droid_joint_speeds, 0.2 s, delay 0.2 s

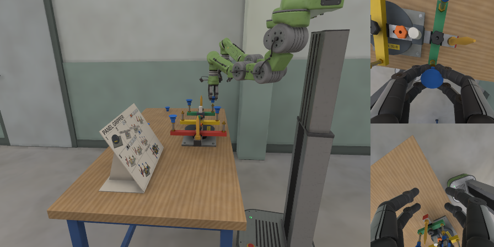R joints 46 -1 90 27 110 160 -96, 397 -528 296, 0 0 -100, -94 34 0, 52, tips 18 -34 147, 18 34 147, -18 34 146, -18 -34 147. L joints -51 33 42 31 132 132 -72, 442 -244 216, 0 0 -100, 28 -96 0, 7, tips 19 12 145, 18 -11 145, -18 -11 145, -18 11 144. Torso joints 840. Base. Camera 228 1260 572, 25 -91 -33, -97 -25 -2

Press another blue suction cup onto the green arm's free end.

[0.00, 0.00, 0.00, 0.00, 0.00, 0.00, 0.00, 0.59, 0.000, 0.000, 0.000, 0.000, 0.000, 0.000, 0.000, 0.000, 0.000, 0.000, 0.000, 0.000, 0.00, -0.04, 0.04, 0.01, -0.01, 0.02, -0.02, 1.00, -0.002, 0.008, 0.001, 0.000, 0.000, 0.000, 0.000, 0.000, 0.000, 0.000, 0.000, 0.000, 0.000, 0.000, 0.000, 0.00]
